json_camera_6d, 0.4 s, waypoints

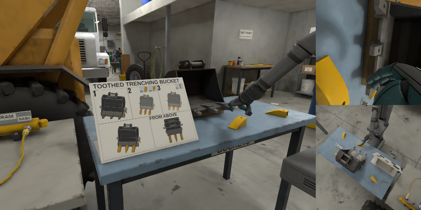R 421 31 946, 54 54 65, -66 -21 72, 70, tips 12 -2 104, 18 80 106, 3 81 105. Base. Camera 378, 0 -96 -27
{"arm": {"position": [0.421, 0.031, 0.946], "rotation": [-0.527, 0.814, -0.243, -0.660, -0.212, 0.721], "gripper": 0.070, "thumb": [0.012, -0.002, 0.104], "index": [0.018, 0.080, 0.106], "middle": [0.003, 0.081, 0.105]}, "base": [0.000, 0.000, 0.000]}

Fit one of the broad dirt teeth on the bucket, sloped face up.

{"arm": {"position": [0.424, 0.076, 0.968], "rotation": [-0.527, 0.814, -0.244, -0.660, -0.211, 0.721], "gripper": 0.055, "thumb": [0.013, 0.007, 0.104], "index": [0.018, 0.074, 0.106], "middle": [0.003, 0.072, 0.105]}, "base": [0.000, 0.000, 0.000]}
